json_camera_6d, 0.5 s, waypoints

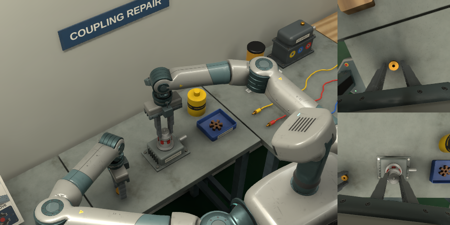R -15 71 1673, 4 69 73, 89 -36 29, 35. L -178 284 1641, 3 69 72, -46 -63 62, 46. Base. Camera 1394, -3 -69 -72
{"right": {"position": [-0.015, 0.071, 1.673], "rotation": [-0.459, -0.634, 0.623, 0.888, -0.355, 0.292], "gripper": 0.035}, "left": {"position": [-0.178, 0.284, 1.641], "rotation": [-0.886, 0.356, -0.297, -0.462, -0.633, 0.622], "gripper": 0.046}, "base": [0.000, 0.000, 0.000]}

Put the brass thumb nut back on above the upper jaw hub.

{"right": {"position": [-0.015, 0.075, 1.676], "rotation": [-0.459, -0.633, 0.623, 0.888, -0.355, 0.293], "gripper": 0.000}, "left": {"position": [-0.178, 0.284, 1.640], "rotation": [-0.886, 0.355, -0.297, -0.462, -0.634, 0.621], "gripper": 0.046}, "base": [0.000, 0.000, 0.000]}
